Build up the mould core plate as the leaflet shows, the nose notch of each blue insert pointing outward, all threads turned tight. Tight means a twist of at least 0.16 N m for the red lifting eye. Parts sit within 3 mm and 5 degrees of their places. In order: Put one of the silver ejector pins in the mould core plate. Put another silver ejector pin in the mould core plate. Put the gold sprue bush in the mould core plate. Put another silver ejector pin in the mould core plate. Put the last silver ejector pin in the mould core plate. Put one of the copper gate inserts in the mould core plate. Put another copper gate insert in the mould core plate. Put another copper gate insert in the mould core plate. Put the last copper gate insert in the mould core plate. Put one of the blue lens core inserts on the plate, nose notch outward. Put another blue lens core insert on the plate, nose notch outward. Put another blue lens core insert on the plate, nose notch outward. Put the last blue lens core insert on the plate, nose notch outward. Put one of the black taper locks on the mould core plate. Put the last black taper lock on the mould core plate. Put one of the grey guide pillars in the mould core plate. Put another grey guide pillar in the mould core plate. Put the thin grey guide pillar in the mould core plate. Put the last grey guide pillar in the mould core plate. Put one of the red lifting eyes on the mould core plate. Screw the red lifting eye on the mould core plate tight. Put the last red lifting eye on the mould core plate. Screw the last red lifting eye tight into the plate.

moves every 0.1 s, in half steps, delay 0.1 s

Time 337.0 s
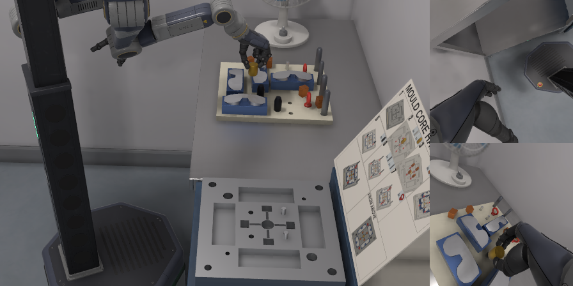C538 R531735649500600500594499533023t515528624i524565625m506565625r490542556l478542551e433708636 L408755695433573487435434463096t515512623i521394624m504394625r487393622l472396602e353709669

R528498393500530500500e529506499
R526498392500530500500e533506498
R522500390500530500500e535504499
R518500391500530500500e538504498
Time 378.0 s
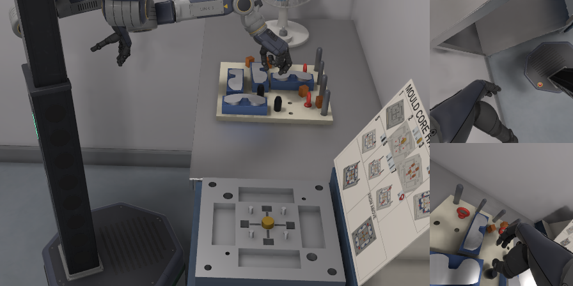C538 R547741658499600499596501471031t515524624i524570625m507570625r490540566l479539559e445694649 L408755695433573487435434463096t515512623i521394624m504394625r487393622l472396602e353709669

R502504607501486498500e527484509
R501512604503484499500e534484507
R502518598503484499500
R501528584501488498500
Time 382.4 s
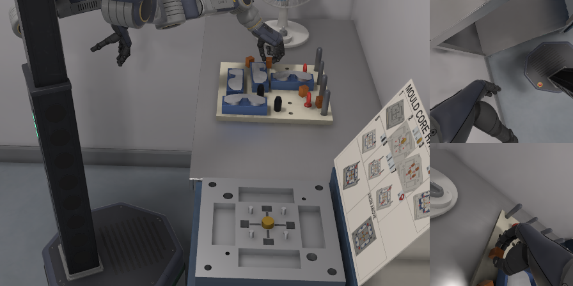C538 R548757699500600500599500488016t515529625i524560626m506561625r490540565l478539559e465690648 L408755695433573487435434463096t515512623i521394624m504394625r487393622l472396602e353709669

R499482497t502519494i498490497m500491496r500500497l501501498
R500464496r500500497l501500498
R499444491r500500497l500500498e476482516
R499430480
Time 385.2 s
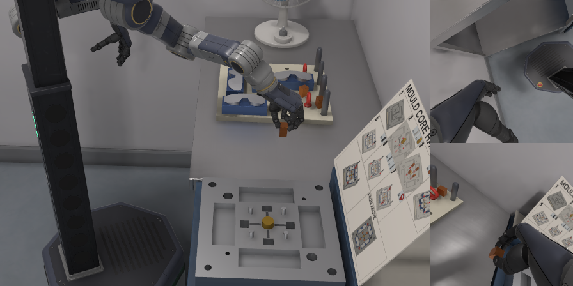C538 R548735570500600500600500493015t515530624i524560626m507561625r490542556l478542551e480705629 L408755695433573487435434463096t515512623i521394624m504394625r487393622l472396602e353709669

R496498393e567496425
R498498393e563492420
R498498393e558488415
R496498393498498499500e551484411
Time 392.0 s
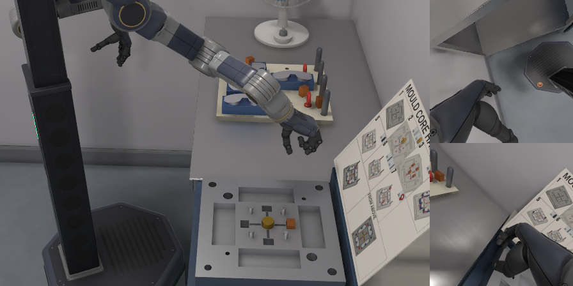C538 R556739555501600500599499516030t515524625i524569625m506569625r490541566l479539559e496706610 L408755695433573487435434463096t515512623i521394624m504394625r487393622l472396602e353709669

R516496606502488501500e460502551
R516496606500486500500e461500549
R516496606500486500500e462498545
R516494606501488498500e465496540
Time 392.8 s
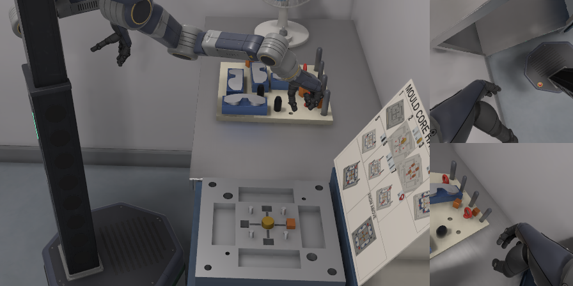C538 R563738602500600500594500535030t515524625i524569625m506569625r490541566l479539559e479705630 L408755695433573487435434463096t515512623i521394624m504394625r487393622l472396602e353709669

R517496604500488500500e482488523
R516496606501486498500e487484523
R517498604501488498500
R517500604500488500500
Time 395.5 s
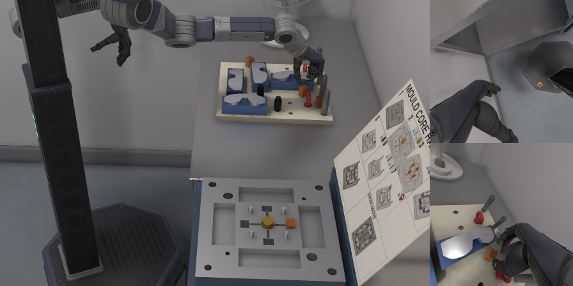C538 R572749655500600500585500553030t515524625i524569625m506569625r490541566l479539559e474700637 L408755695433573487435434463096t515512623i521394624m504394625r487393622l472396602e353709669

R499506497500510500500
R500516496500510500500
R501522496500510500500
R501524498
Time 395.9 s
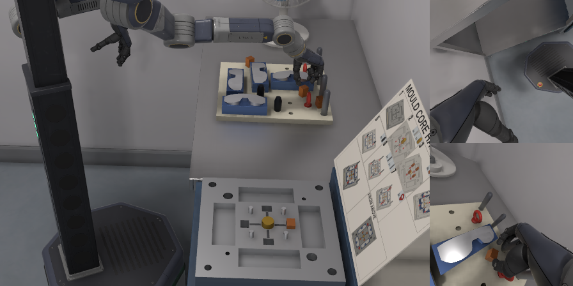C538 R572752655500600500589500546030t515524625i524569625m506569625r490541566l479539559e474701637 L408755695433573487435434463096t515512623i521394624m504394625r487393622l472396602e353709669

R499524497500502500500
R497520497
R497514497
R498506499
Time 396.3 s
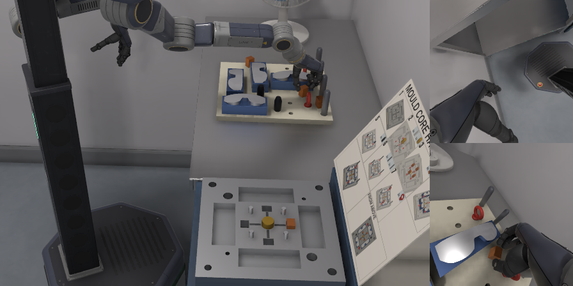C538 R572757654500600500590500544030t515524625i524569625m506569625r490541566l479539559e473702636 L408755695433573487435434463096t515512623i521394624m504394625r487393622l472396602e353709669

hold
hold
Rt500505500i500497500m500496500
Rt500506500i500496500
Rt500506500m500496500
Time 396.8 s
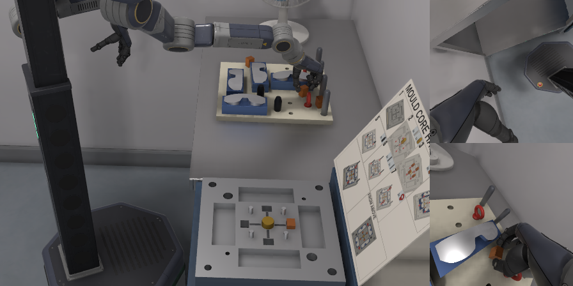C538 R572757654500600500590500545027t515526625i524568625m506567625r490541566l479539559e473703636 L408755695433573487435434463096t515512623i521394624m504394625r487393622l472396602e353709669

Rt500502500i500496500m500495500
Rt500500499i500496500m500501500
Rm500501500
Rt500502499i500501500m500499499
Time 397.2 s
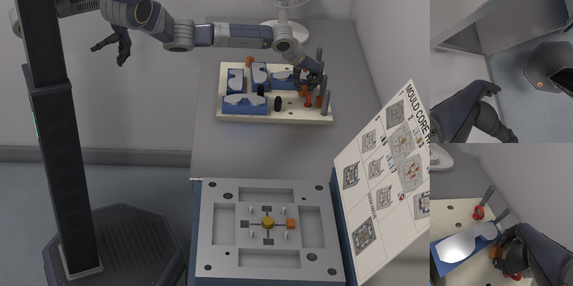C538 R572757654500600500590500545023t515527625i524564625m506566626r490541566l479539559e473703636 L408755695433573487435434463096t515512623i521394624m504394625r487393622l472396602e353709669

Rt501509498i500498499m500495498r500500499
Rt501515497i499495499m500492498r500500497l500500498
Rt502519495i499492498m500491497l501500497
R499496497r500500497
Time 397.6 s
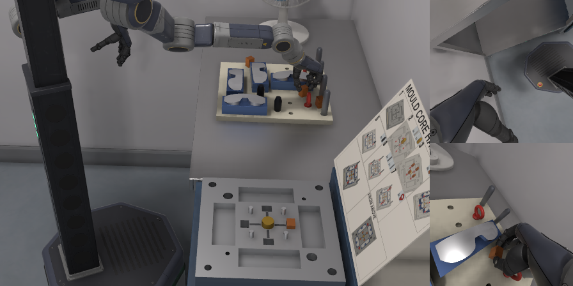C538 R572757654500600500590500545020t515530624i524564625m506565625r490541564l479539558e473703636 L408755695433573487435434463096t515512623i521394624m504394625r487393622l472396602e353709669

R499484497t501517495i499492497r500500497l501501497
R500466500m499491496r500500497e499486513
R498444499r500500497l500500498e501478518
R497430492500502500500r500500497l500500498e500478517
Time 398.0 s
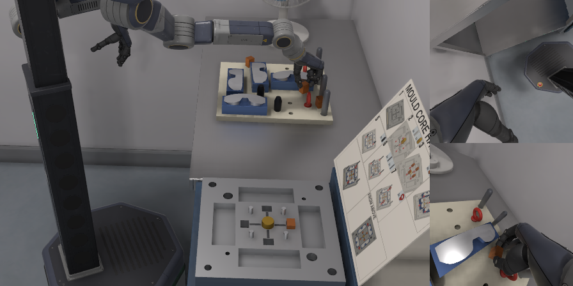C538 R573752654500600500589500545019t515530624i524563625m506565625r490541561l479540555e473701637 L408755695433573487435434463096t515512623i521394624m504394625r487393622l472396602e353709669

R491428464500504500500e497486512
R483438435500506500500m500491497r500501497l500501498e495496507
R477456411500508500500e494506500
R474474399500510500500e497512492
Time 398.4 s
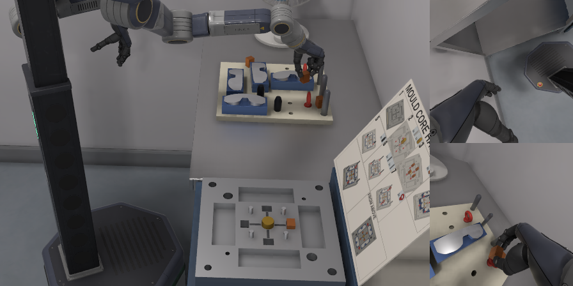C538 R570738645501600500591499541019t515530624i524563625m506564625r490541558l479540553e472699640 L408755695433573487435434463096t515512623i521394624m504394625r487393622l472396602e353709669

R473488394499510502500r499501499l500501499e499516487
R473494394499510502500e505516483
R473496394500510500500e509516482
R473498394500512500500e513514479
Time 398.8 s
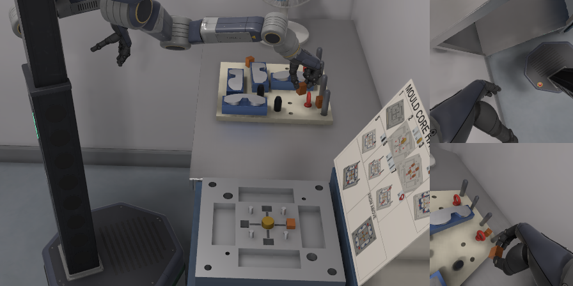C538 R565736622500600500594500534019t515530624i524563625m506564625r490542557l478541551e471702637 L408755695433573487435434463096t515512623i521394624m504394625r487393622l472396602e353709669

R473500394499512502500e518514477
R475498395499510502500e525510476
R473498394500510500500e528510473
R473498396500510500500e532508470
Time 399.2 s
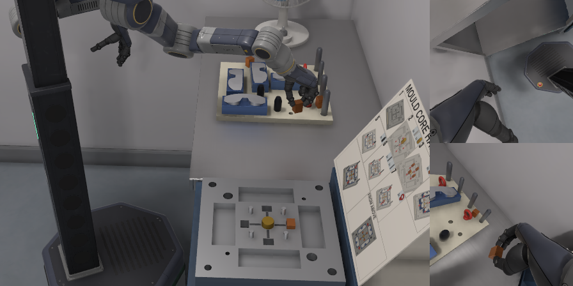C538 R559736598500600500597500526019t515530624i524563625m506564625r490542557l478541551e475705632 L408755695433573487435434463096t515512623i521394624m504394625r487393622l472396602e353709669

R473498396500510500500e535506467
R473498396500512500500e539504462
R473498396500512500500e541502458
R475498397500510500500e543500453
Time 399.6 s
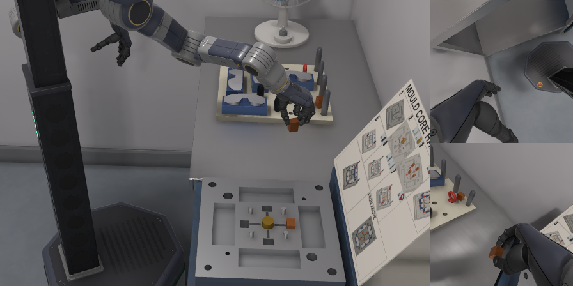C538 R554736575500600500598500518019t515530624i524563625m506564625r490542557l478541551e482707625 L408755695433573487435434463096t515512623i521394624m504394625r487393622l472396602e353709669

R475498397500510500500e545498447
R473498396500510500500e545498443
R473498396500512500500e544494440
R475498397500512500500e541492435
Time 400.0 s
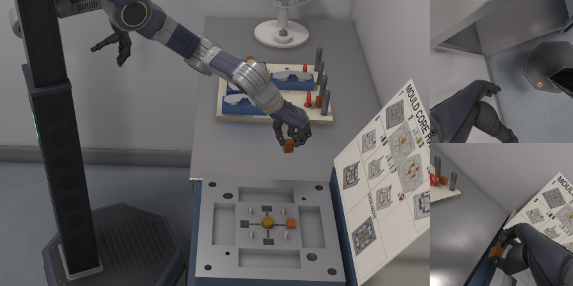C538 R548736552500600500600500510019t515530624i524563625m506564625r490542557l478541551e492707614 L408755695433573487435434463096t515512623i521394624m504394625r487393622l472396602e353709669

R475498397500510500500e537490429
R473498396498510499500e534488427
R472496398498510499500e530486426
R472498398500510500500e525486422
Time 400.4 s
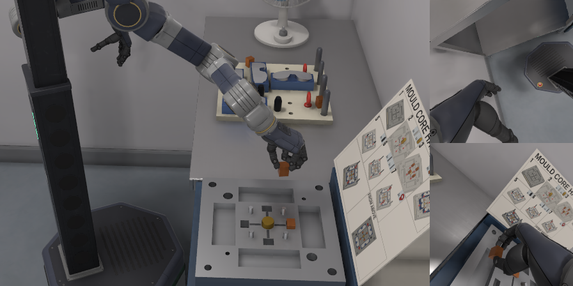C538 R543736529500600500600500502019t515530624i524563625m506564625r490542557l478541551e501704598 L408755695433573487435434463096t515512623i521394624m504394625r487393622l472396602e353709669

R472500398500512500500e519484419
R472504398498512499500e511484418
R474508399498510499500e504484420
R473514405498510499500e499484422
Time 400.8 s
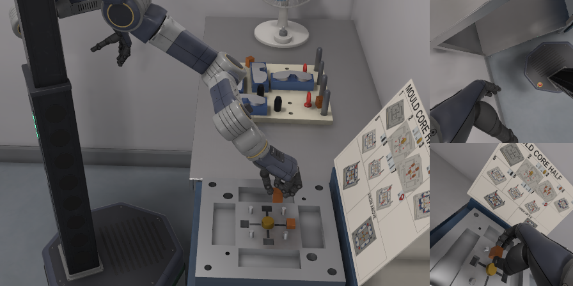C538 R538737506500600500600500493019t515530624i524563625m506564625r490542557l478541551e506701580 L408755695433573487435434463096t515512623i521394624m504394625r487393622l472396602e353709669

R476524419498510499500e493490437
R482532439498508499500e488496450
R488532461e489500468
R493526480498502499500
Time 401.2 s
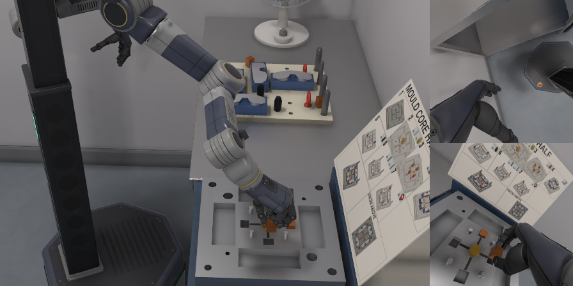C538 R534743489500600500599500487019t515530624i524563625m506564625r490542557l478541551e504698565 L408755695433573487435434462096t515512623i521394624m504394625r487393622l472396602e353709669

R497514492
R496502499
hold
hold
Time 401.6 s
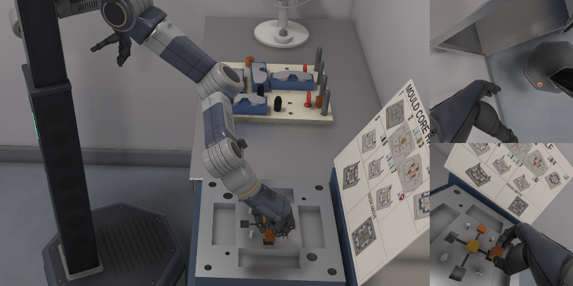C538 R533746487500600500599500486019t515530624i524563625m506564625r490542557l478541551e503699562 L408755695433573487435434463096t515512623i521394624m504394625r487393622l472396602e353709669

hold
hold
hold
R497496503
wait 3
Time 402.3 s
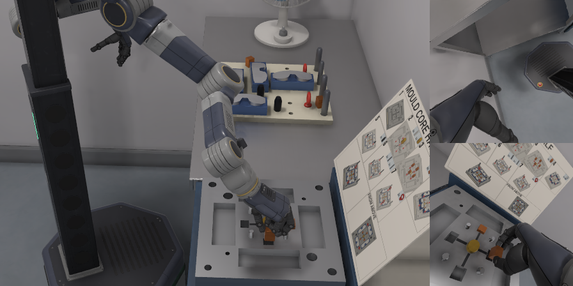C538 R533746487500600500599500487019t515530624i524563625m506564625r490542557l478541551e503699562 L408755695433573487435434462096t515512623i521394624m504394625r487393622l472396602e353709669

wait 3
R497498503
R497502503499498502500
R497506503497498503500
R497506501497498503500t501516495i499493498m499490496r500501499
R499506502497498501500
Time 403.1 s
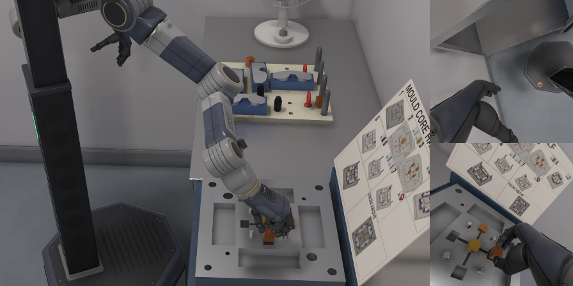C538 R533747487499600499599501487019t515530624i524563625m506564625r490542557l478541551e503700563 L408755695433573487435434463096t515512623i521394624m504394625r487393622l472396602e353709669

R497504501
R497504501
R497502501
R497502503
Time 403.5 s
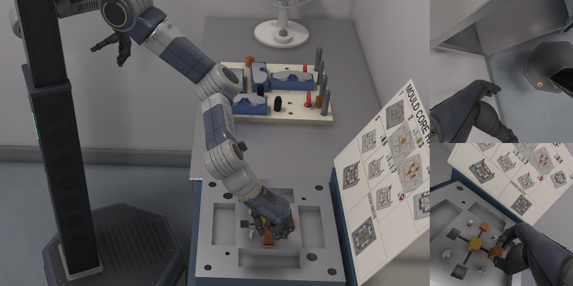C538 R533749487498600498599502488019t515530624i524563625m506564625r490543556l478541551e502700563 L408755695433573487435434463096t515512623i521394624m504394625r487393622l472396602e353709669

R497504503
R497504501
R497506501
R497508501
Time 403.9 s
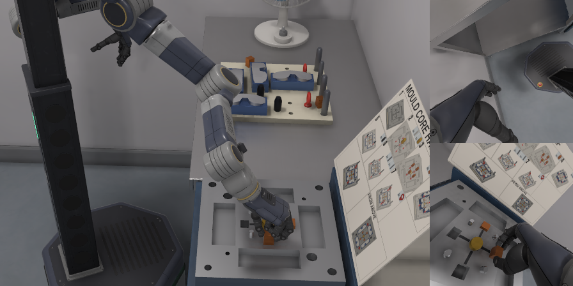C538 R533750487498600498599502488019t515530624i524563625m506564625r490543556l478541551e502701563 L408755695433573487435434463096t515512623i521394624m504394625r487393622l472396602e353709669

R497508501
R497508501
R497506501
R497506501
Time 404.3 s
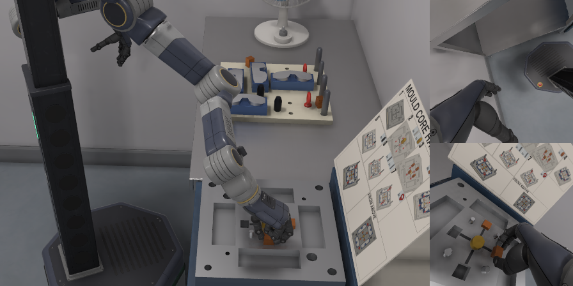C538 R533753487498600498599502488019t515530624i524563625m506564625r490543556l478541551e501702563 L408755695433573487435434463096t515512623i521394624m504394625r487393622l472396602e353709669

R497508501
R497506501
hold
hold
